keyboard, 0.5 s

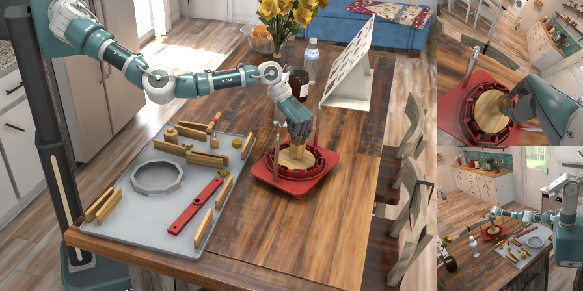R 235 762 1171, 0 100 0, 82 0 -57, 7, tips 15 32 124, 15 63 125, 7 45 62, -10 42 56, -22 41 51. Base. Camera 904, -1 56 83, 100 2 0

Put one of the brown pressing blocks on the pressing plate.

> f12 x7
